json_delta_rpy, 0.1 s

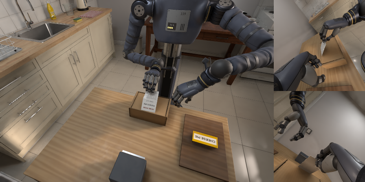R 472 -74 163, 81 -5 -58, 58 -3 82, 0, tips 15 41 123, 22 51 125, 4 52 125, -13 47 120, -27 49 109. L 521 80 173, 0 0 -100, -22 98 0, 30, tips 15 -24 124, 21 -69 125, 4 -70 125, -12 -70 122, -27 -72 109. Camera 1024 -12 680, -70 -18 -69, -24 97 -1

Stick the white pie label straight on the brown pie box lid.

{"right": {"position": {"x": -3.0, "y": 0.9, "z": -3.2}}, "left": {"position": {"x": 2.4, "y": -7.9, "z": -2.1}, "rotation": {"roll": 0.2, "pitch": 0.2, "yaw": -2.6}}}
